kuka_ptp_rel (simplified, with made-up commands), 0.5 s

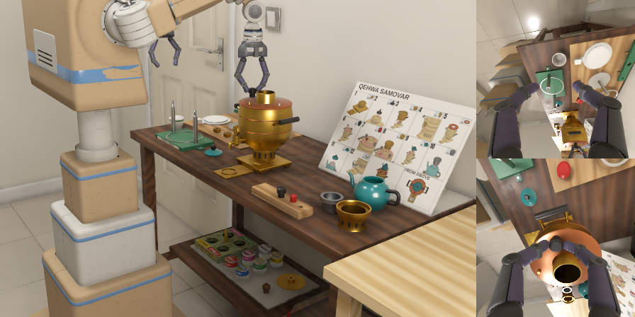R joints 113 7 -116 70 -77 28 170, 464 -161 1022, -1 -1 -100, 95 -33 0, 21, tips 0 -18 146, 0 20 146. L joints 119 46 -121 86 -73 32 -57, 428 340 1030, -2 -25 -97, 99 -12 1, 56, tips 0 37 146, 0 -36 147. Torso joints 537. Base. Camera -538 -1492 1392, 55 76 -34, 82 -58 1

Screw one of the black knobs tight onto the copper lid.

R: PTP_REL {A1 6.33, A2 -1.35, A3 -10.95, A4 4.90, A5 12.23, A6 7.11, A7 -50.57}
R: GRIP(29.4)
R: SET_thumb({thumb_x 0.0, thumb_y -5.6, thumb_z 0.3})
R: SET_index({index_x 0.0, index_y 2.8, index_z 0.2})
L: PTP_REL {A1 -0.08, A2 -0.02, A3 -0.01, A4 -0.03, A5 0.06, A6 -0.03, A7 -0.01}
L: GRIP(56.4)
